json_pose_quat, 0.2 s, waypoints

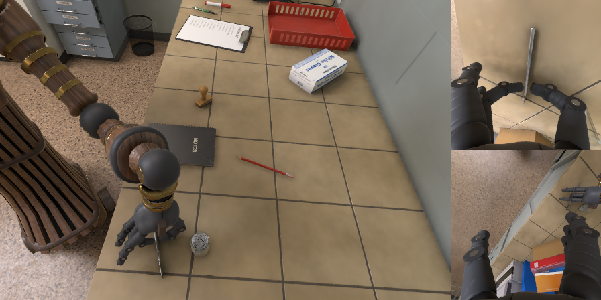R 662 22 373, 0 0 -100, 0 100 0, 126, tips 0 -75 145, 23 74 147, 0 74 147, -23 74 147. L 674 301 16, 16 -27 -95, 31 93 -21, 9, tips 0 16 128, 23 -79 145, 0 -11 130, -23 -80 144. Camera 879 289 636, -42 40 -81, 61 79 8
{"right": {"position": [0.662, 0.022, 0.373], "rotation": [0.001, 0.000, -1.000, 0.001], "gripper": 0.126, "thumb": [0.000, -0.075, 0.145], "index": [0.023, 0.074, 0.147], "middle": [0.000, 0.074, 0.147], "ring": [-0.023, 0.074, 0.147]}, "left": {"position": [0.674, 0.301, 0.016], "rotation": [0.101, 0.147, 0.976, -0.122], "gripper": 0.009, "thumb": [0.000, 0.016, 0.128], "index": [0.023, -0.079, 0.145], "middle": [0.000, -0.011, 0.130], "ring": [-0.023, -0.080, 0.144]}}

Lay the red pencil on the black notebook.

{"left": {"position": [0.670, 0.322, 0.031], "rotation": [0.093, 0.120, 0.980, -0.125], "gripper": 0.022, "thumb": [0.000, 0.021, 0.128], "index": [0.023, -0.095, 0.135], "middle": [0.000, -0.019, 0.130], "ring": [-0.023, -0.097, 0.134]}}
